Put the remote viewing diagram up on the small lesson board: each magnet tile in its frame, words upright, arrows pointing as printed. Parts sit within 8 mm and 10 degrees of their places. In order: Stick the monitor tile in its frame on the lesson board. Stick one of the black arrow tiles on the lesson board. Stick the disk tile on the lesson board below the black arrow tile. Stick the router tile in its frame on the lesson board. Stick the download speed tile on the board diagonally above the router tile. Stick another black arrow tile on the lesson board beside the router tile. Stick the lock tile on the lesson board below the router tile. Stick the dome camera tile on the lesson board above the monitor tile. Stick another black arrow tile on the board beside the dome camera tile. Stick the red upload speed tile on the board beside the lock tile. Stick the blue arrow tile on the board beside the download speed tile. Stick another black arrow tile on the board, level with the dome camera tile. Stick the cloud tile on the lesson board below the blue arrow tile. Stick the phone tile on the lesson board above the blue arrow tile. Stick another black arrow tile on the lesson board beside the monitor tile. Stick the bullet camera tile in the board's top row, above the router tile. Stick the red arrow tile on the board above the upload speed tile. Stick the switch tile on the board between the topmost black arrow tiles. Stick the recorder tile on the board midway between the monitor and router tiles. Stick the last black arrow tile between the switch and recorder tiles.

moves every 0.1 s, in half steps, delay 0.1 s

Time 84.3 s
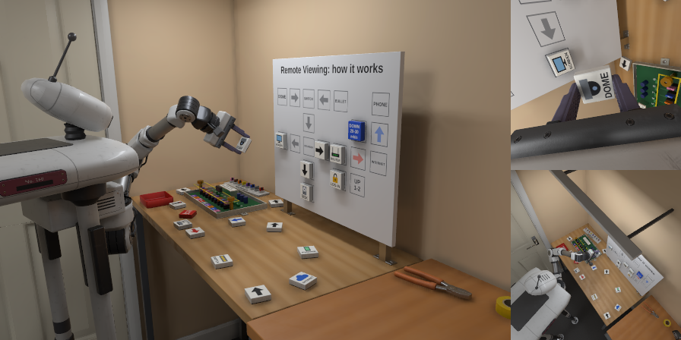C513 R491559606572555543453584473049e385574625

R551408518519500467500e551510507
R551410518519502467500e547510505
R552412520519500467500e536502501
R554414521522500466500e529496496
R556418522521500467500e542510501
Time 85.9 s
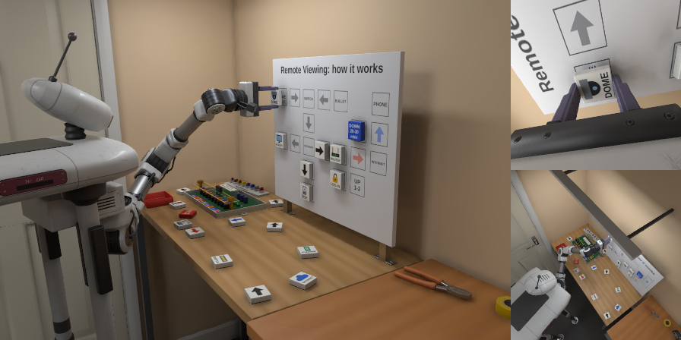C513 R519524618586501550498600501049e409579626

R513496509
R512500507
R507500503
R506500502
R505500504
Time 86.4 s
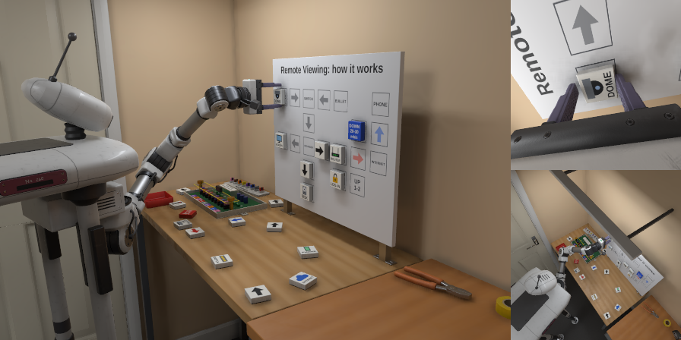C513 R522522620587502550498600500058e410578626

R503504503
R502508501
hold
hold
hold
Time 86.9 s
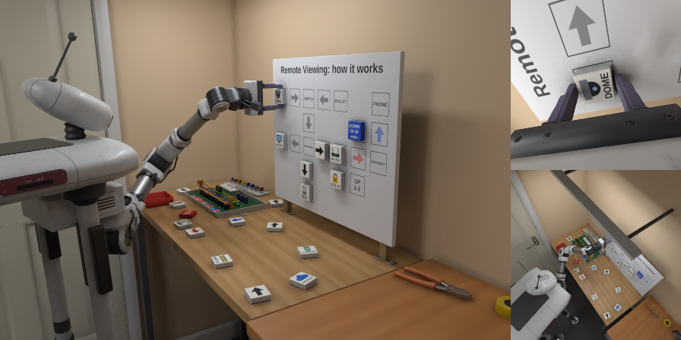C513 R523523620587501550498600500058e411579626

R480502490497500507510
R456508485493500512500
R433524506486500518500
R422542536482498523500
R418554556482498525500e443528519
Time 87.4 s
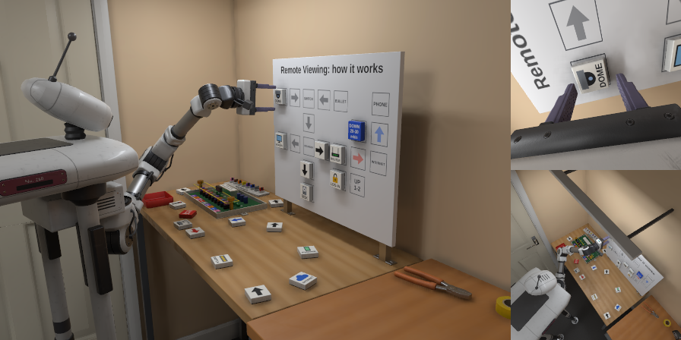C513 R517524618587508549493600497062e405578626

R421558560482500525500e448536518
R425560561482500525500e447532514
R424560563484498526500e449530510
R424558563484498526500
R426560564482498525500
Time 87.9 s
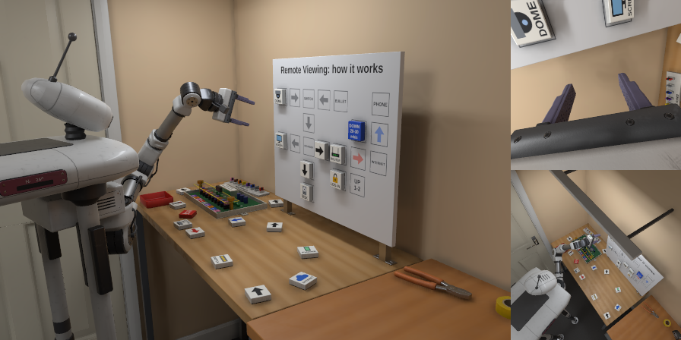C513 R494540635580537546469593479068e391586630

R426558564482498525500
R426558564482498525500
R426560564484498526500e465522502
R428562564484498526500e464518499
R429562563484498526500e450502491
